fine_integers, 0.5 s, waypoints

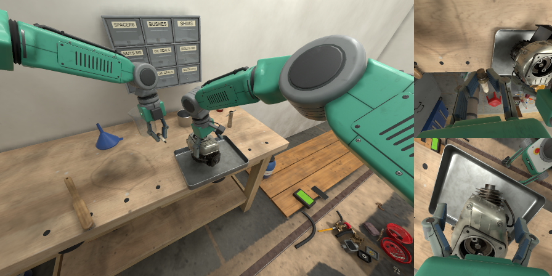R 581 -4 995, 0 -22 -98, -65 74 -17, 116. L 556 182 1071, -10 -9 -99, 65 -76 0, 16. Base. Head 0 40. Camera 126 8 1429, 76 0 -65, 0 -100 1
58071,-352,99503,10587,-28582,3156,11558,55580,18242,107086,29001,10621,-1868,1605,0,0,0,2,6994

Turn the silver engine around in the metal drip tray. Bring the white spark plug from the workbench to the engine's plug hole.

58553,379,103216,11271,-28776,1915,11555,55606,18227,107082,28999,10620,-1861,0,-10,-7,0,2,6999
